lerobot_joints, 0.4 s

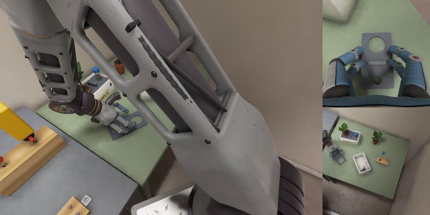R joints -39 39 115 -40 52 -120, 709 169 31, 10 -57 -81, -98 -19 1, 60, tips 18 -38 147, 18 38 147, -18 38 147, -18 -38 146. Torso joints 370. Base. Camera 300 163 539, 62 -23 -75, -34 -94 0
{"j1.pos": -38.9, "j2.pos": 38.8, "j3.pos": 115.2, "j4.pos": -40.0, "j5.pos": 52.5, "j6.pos": -119.7, "grip.pos": 47, "thumb_x.pos": 18.4, "thumb_y.pos": -37.7, "thumb_z.pos": 146.8, "index_x.pos": 18.4, "index_y.pos": 38.0, "index_z.pos": 146.7, "middle_x.pos": -18.4, "middle_y.pos": 37.8, "middle_z.pos": 146.6, "ring_x.pos": -18.4, "ring_y.pos": -37.6, "ring_z.pos": 146.5, "t1.pos": 370.1, "forward.pos": 0.0, "left.pos": 0.0, "turn_left.pos": 0.0}

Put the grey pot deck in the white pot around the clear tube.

{"j1.pos": -38.9, "j2.pos": 38.8, "j3.pos": 115.2, "j4.pos": -40.0, "j5.pos": 52.5, "j6.pos": -119.7, "grip.pos": 44, "thumb_x.pos": 18.4, "thumb_y.pos": -35.7, "thumb_z.pos": 146.8, "index_x.pos": 18.4, "index_y.pos": 36.0, "index_z.pos": 146.7, "middle_x.pos": -18.4, "middle_y.pos": 21.2, "middle_z.pos": 146.4, "ring_x.pos": -18.4, "ring_y.pos": -21.1, "ring_z.pos": 146.2, "t1.pos": 370.1, "forward.pos": 0.0, "left.pos": 0.0, "turn_left.pos": 0.0}
